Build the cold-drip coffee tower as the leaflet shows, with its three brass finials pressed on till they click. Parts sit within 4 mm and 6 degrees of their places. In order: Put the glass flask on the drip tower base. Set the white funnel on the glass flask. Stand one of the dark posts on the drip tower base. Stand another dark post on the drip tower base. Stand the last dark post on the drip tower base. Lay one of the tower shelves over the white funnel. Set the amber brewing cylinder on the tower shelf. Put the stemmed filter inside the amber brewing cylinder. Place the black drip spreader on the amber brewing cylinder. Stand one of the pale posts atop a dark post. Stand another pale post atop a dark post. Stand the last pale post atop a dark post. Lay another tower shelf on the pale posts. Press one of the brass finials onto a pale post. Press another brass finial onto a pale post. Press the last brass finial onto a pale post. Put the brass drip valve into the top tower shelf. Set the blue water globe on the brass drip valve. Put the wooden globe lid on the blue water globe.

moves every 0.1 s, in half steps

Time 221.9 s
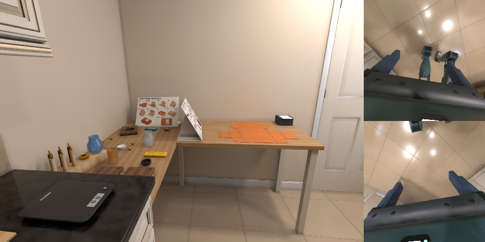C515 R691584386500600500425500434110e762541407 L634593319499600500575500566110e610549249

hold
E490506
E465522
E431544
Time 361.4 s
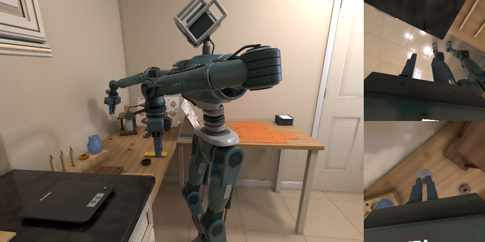C515 R371579590477596514551500586011e455510599 L480570394500600500497500600037e544503357

R527446598500508500500
R527446598500508500500
R527448598500508500500
R527448598500508500500
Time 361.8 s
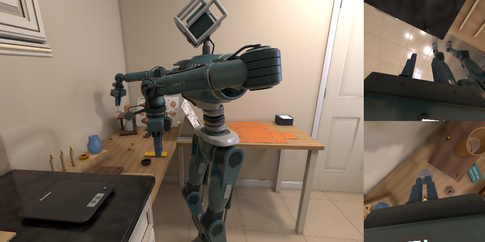C515 R377567610477596515556500583011e464510606 L480570394500600500497500600037e544503357

R527448598500508500500
R527448598500508500500
R527452598500508500500
R524466593502506500500
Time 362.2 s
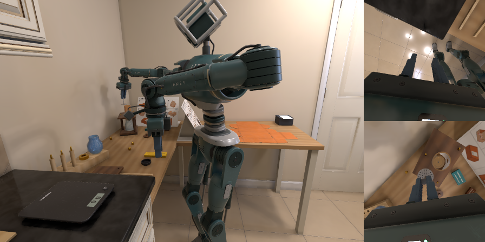C515 R382557631478596516561501580011e468510608 L480570394500600500497500600037e544503357

R522484583502504500500
R514508557
R506522532500502500500
R503520512
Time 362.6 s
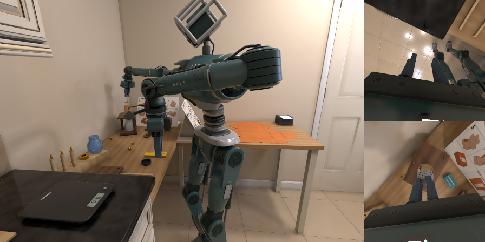C515 R386557644479596516562500578011e467510607 L480570394500600500497500600037e544503357

hold
hold
hold
R498500500
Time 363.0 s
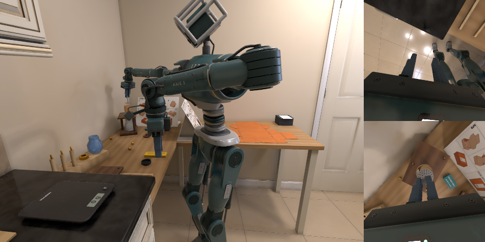C515 R386558644479596516562500578011e467510607 L480570394500600500497500600037e544503357

R496504500
R494506500502500500500
R494508502
R494508502502500500500
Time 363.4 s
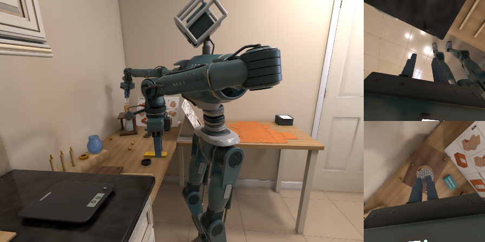C515 R385559644479596517562499578011e466510607 L480570394500600500497500600037e544503357

R494508502
R494508500502500502500
R496510500
R498510500
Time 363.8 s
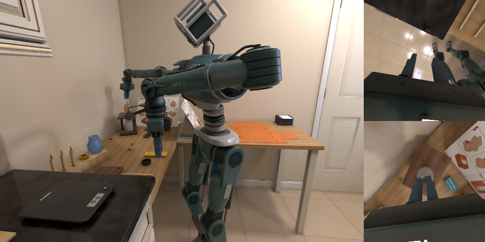C515 R384561644478596518562499578011e465510606 L480570394500600500497500600037e544503357

R500510502
R498510500
R500510500
R500510500
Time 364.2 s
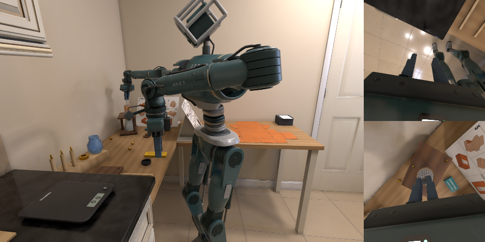C515 R383563645478596518562499578011e465510606 L480570394500600500497500600037e544503357

R500512500
R500512500
R500510500
R500510500
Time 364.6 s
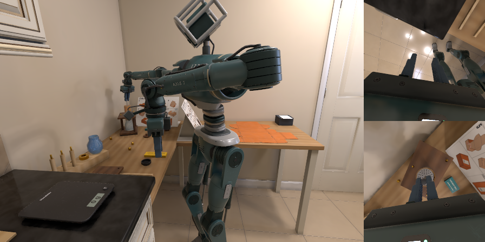C515 R383566645478596518562499578011e465511606 L480570394500600500497500600037e544503357

R500510500
R500510500
R500510500
R500510500
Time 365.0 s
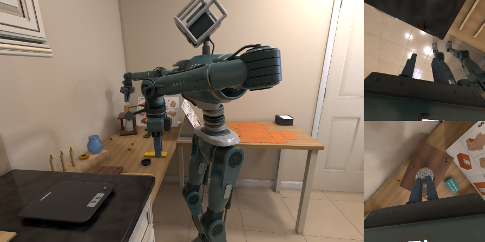C515 R384568645478596518562499578011e465511606 L480570394500600500497500600037e544503357

R500510500
R500510500
R500510500
R500510500
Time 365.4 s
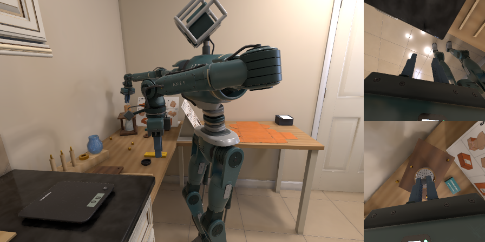C515 R384570645478596518562499578011e465511606 L480570394500600500497500600037e544503357

R500510498
R500510498
R500510500
R500510500
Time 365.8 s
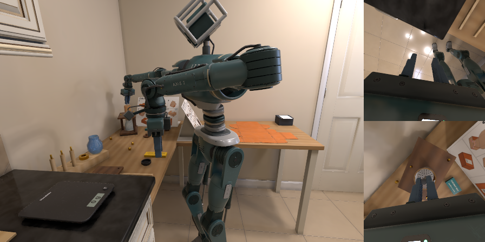C515 R384572645478596518562499578011e465512606 L480570394500600500497500600037e544503357

R500510500
R500510500
R500510500
R500510500
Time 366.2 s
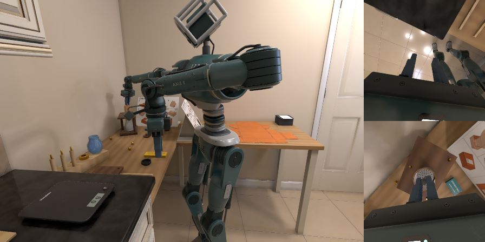C515 R384574645478596518562499578011e464512606 L480570394500600500497500600037e544503357

R500512500
R500512500e494496498
R500512500e494496498
R500510500e496498498
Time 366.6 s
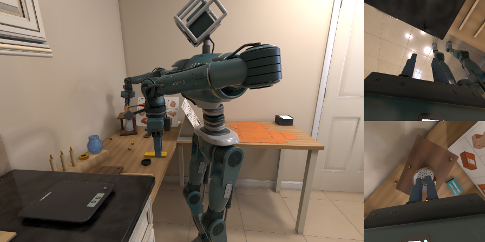C515 R384577645478596518562499578011e464512605 L480570394500600500497500600037e544502357

R500510500
R500510500
R500510500
R500510500
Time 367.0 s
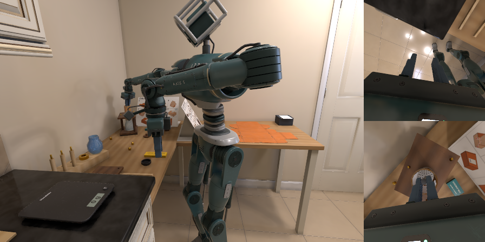C515 R384579645478596518562499578011e463512605 L480570394500600500497500600037e544502357

R500510500
R500510500
R500510500
R500510500
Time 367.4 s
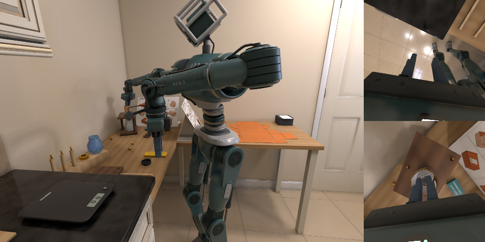C515 R384581645478596518562499578011e463513605 L480570394500600500497500600037e544502357

R500510500
hold
hold
hold
R500502500
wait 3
R500500500
hold
hold
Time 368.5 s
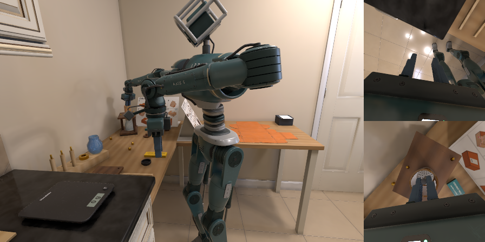C515 R384582645478596518562499578011e463513605 L480570394500600500497500600037e544502357

hold
R500500500500500500510
R500500500500500500506
hold
hold
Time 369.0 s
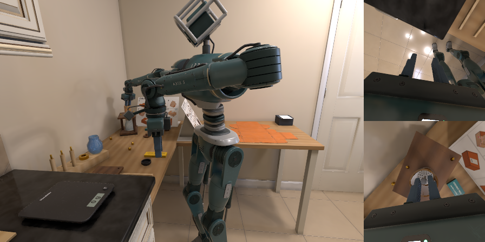C515 R384582645478596518562499578017e463513605 L480570394500600500497500600037e544502357

R500496500
R500476500
R500450496500500500540
R505424486500498500540
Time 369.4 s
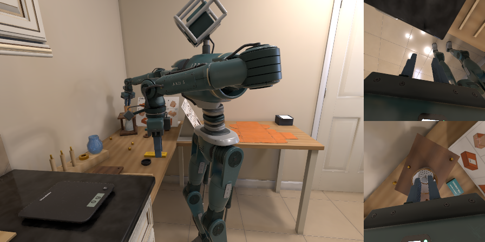C515 R383577644478596518562499578018e464512605 L480570394500600500497500600037e544502357

R514420471500496500540
R528450440502494500540
R538490411502492500540
R543520397500490500533
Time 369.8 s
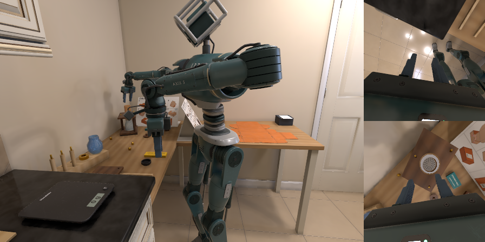C515 R388566633477596518559498581055e475512611 L480570394500600500497500600037e544502357

R545532395500488500500
R545538395500488500500
R543540397500490500500e535510508
R543542397498490500500
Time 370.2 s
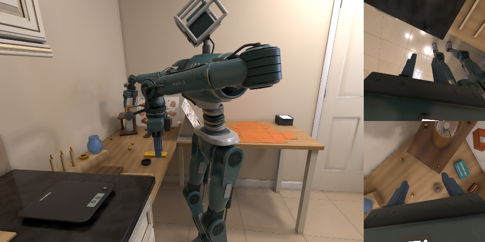C515 R397573611475595517552498585079e485513615 L480570394500600500497500600037e544502357

R543540395498490500500
R543540397500490500500
R541538399500490500500
R541538397500490500500
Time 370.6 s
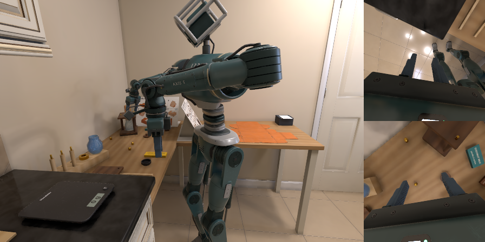C515 R406581590473595515546499589079e486513615 L480570394500600500497500600037e544503357

R543538397500490500500
R543538397500490500500
R541538399500490500500
R541538399500488500500
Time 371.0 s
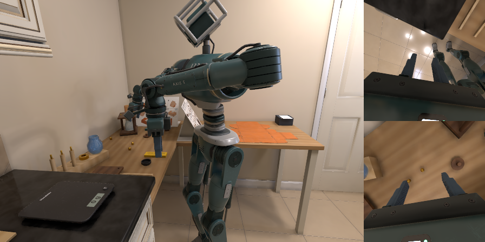C515 R415589568471595514540499592079e479512613 L480570394500600500497500600037e544503357

R541538399498488500500
R541536399498490502500
R541536397500490502500e413508454
R541538397500490500500e406510438
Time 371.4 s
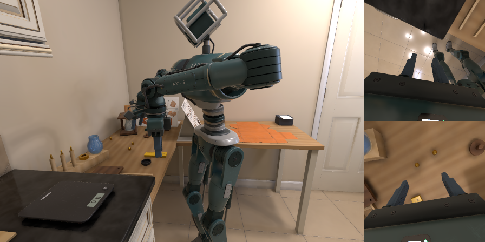C515 R424597547470595511532499595079e464514606 L480569394500600500497500600037e544502357

R539536399500490500500e405512426
R543538399500490500500
R543536399500490502500
R541536397500490502500
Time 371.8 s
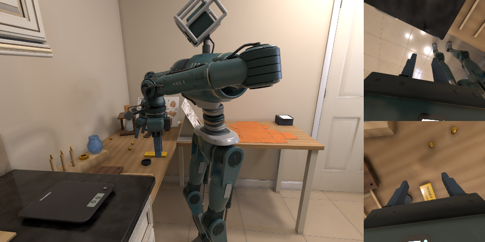C515 R433604526468594509525499597079e445519588 L480570394500600500497500600037e544502357

R541538397500490500500e434544388
R541540399498490500500e448544385
R540546403498490500500
R535550418500492502500
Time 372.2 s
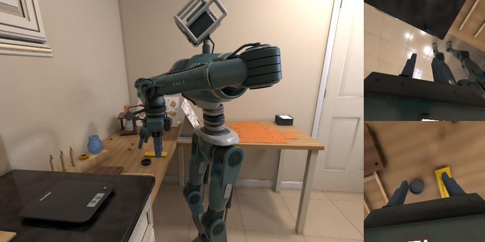C515 R441613505467594507518499598079e434529565 L480570394500600500497500600037e544502357

R526554434500492500500
R515550461
R509540479
R504522494
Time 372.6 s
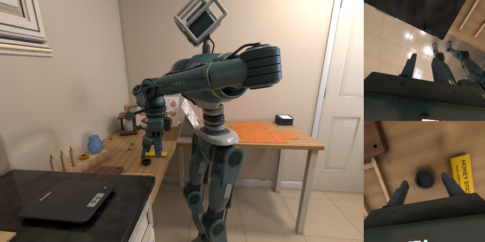C515 R445623496467594506515499599079e434538553 L480570394500600500497500600037e544502357

hold
hold
hold
hold
R500522500500500502500
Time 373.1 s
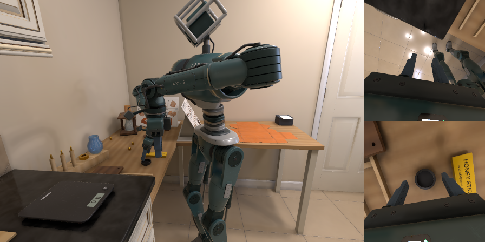C515 R446624495467594505515499599079e434539553 L480570394500600500497500600037e544502357

R502544500e505520488
R502550500e507524486
R500540498e505518492
R500524500e506512496
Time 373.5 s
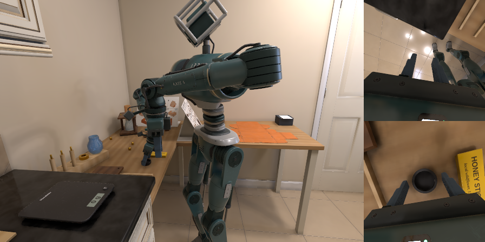C515 R446633495466594506515499599079e435543551 L480570394500600500497500600037e544502357

R500508500498500500500e502504500
hold
hold
hold
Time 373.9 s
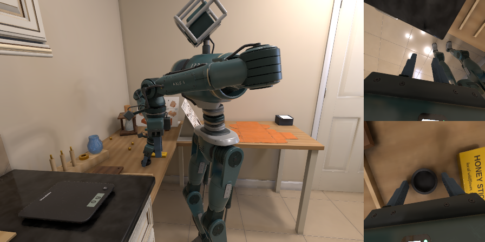C515 R446634495466594505515500599079e436543551 L480570394500600500497500600037e544502357

R498500500500500500493
hold
R500500500
R500500500500500500493
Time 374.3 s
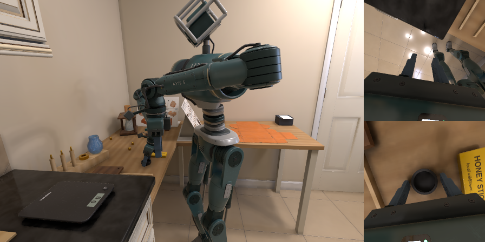C515 R446634495466594505515500599067e436543551 L480570394500600500497500600037e544502357

hold
R500500500500500500493
hold
R500500500500500500493
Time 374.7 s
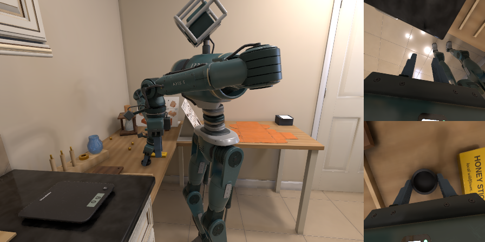C515 R446634495466594505515500599058e436543551 L480570394500600500497500600037e544502357

hold
hold
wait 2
R500476500
R500450504
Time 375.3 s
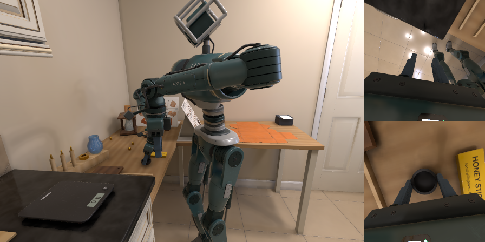C515 R446631495466594505515500599058e435543551 L480570394500600500497500600037e544502357

R493424518500502500500
R486416537e489440547
R476422562500504500500
R469436582502506500500
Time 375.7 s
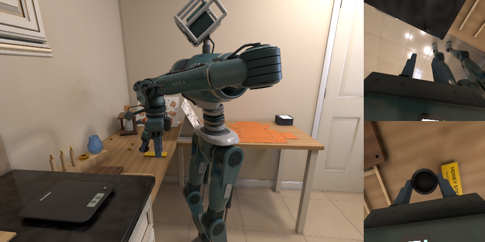C515 R442615505466594505517501599058e434532562 L480570394500600500497500600037e544502357

R464450595502506500500
R462458597500504500500
R463462601500504500500e559448608
R463462601500506500500
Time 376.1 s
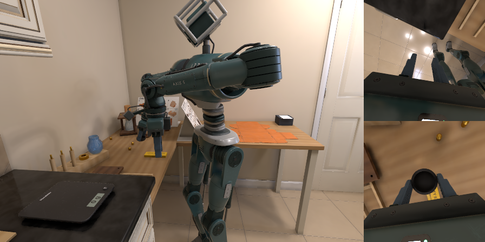C515 R434606525466594507520500598058e443521585 L480570394500600500497500600037e544502357

R460460599500506500500
R460462599500506500500
R461462601
R461462601502504500500
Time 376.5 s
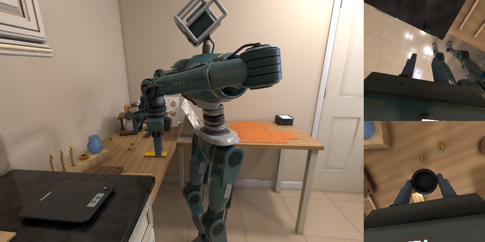C515 R426598546467594507524501597058e463514605 L480570394500600500497500600037e544502357

R463462601502506500500
R461462601502506502500
R461462601500504502500
R460460599500504500500e574504523
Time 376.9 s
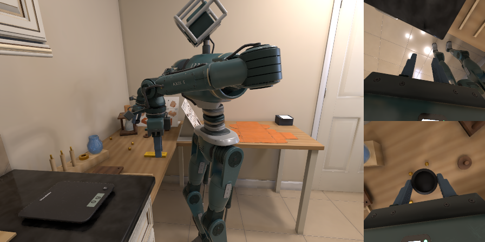C515 R418589567467594509527500596058e482513614 L480570394500600500497500600037e544502357

R460460599500506500500e561512516
R462462597
R462462599502504500500
R462462599502504500500
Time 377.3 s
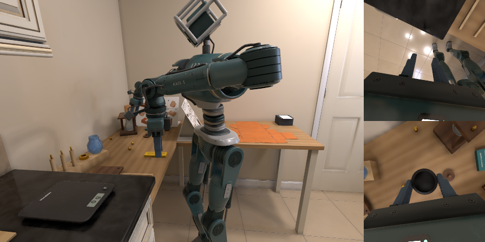C515 R410581587467594511531500595058e492514616 L480570394500600500497500600037e544502357

R461462601500506500500
R461462601500506500500
R461462601500506500500e494506498
R460462597
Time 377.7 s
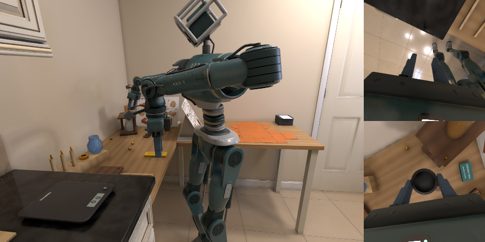C515 R402574608468594511535500594058e493515616 L480570394500600500497500600037e544502357

R460462599500504502500
R462462599502506502500
R461464601502506500500
R460468599502504500500
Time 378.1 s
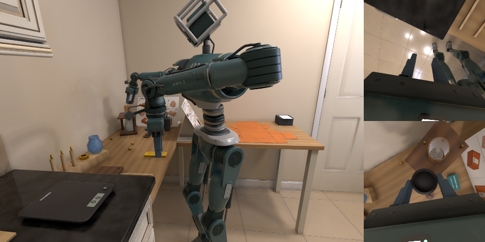C515 R394566629469594513538500593058e487514615 L480570394500600500497500600037e544502357

R464484591500504500500
R469500578
R477516554502504502500
R488526529
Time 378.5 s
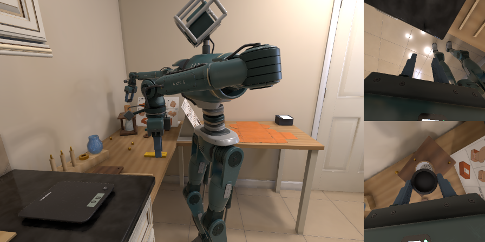C515 R388566643468594514540500592058e477512612 L480570394500600500497500600037e544502357

R497520512
R498508504
hold
hold
hold
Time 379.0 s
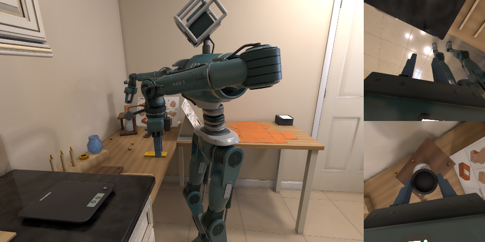C515 R388568644468594514540500592058e476512612 L480570394500600500497500600037e544502357

R498502500
R494506500
R492508501
R492506501
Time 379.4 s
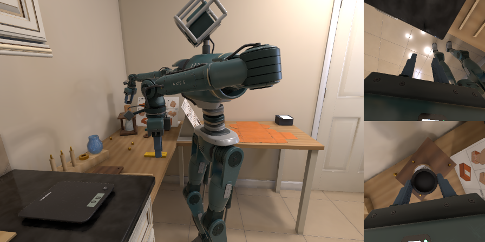C515 R386570644468594514540500592058e475512611 L480570394500600500497500600037e544502357

R492506503
R492506503500500498500
R492506503
R490506501
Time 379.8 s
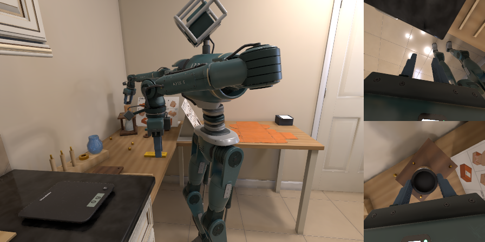C515 R385571644469594514540499592058e472512610 L480570394500600500497500600037e544502357

R492506503502500500500
R492508501
R494508500
R496508500
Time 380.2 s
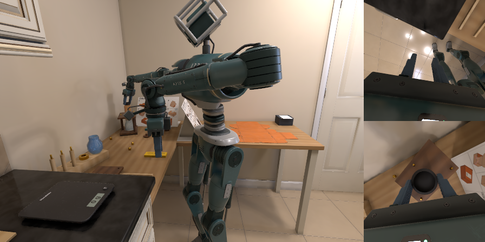C515 R383572645469594515540499592058e470512609 L480570394500600500497500600037e544502357

R498510500
R500510500
R500510500
R500510500
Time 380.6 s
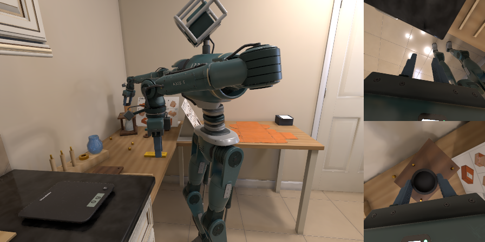C515 R383574645469594515540499592058e469512608 L480570394500600500497500600037e544502357

R500510500
R500510500
hold
R500500500500500500500
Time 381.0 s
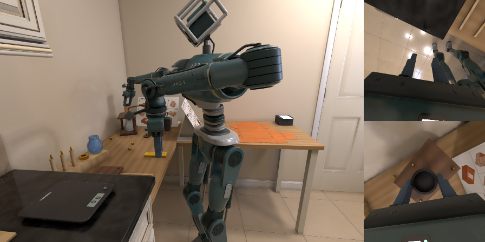C515 R383575645469594515540499592058e469512608 L480570394500600500497500600037e544502357

hold
hold
hold
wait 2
R500502500500500500522
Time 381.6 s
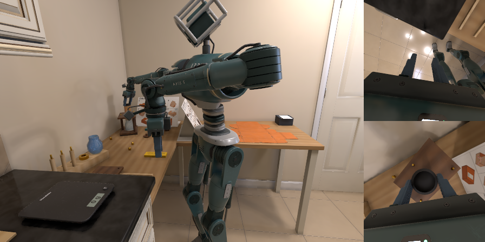C515 R383575645469594515540499592058e469512608 L480570394500600500497500600037e544502357

hold
hold
hold
hold
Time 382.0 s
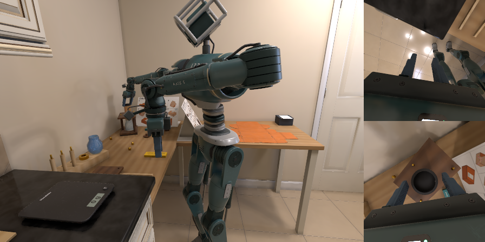C515 R383575645469594515540499592080e469512608 L480570394500600500497500600037e544502357

hold
R500498500
R500482500
R500458500500500500493
R495436486
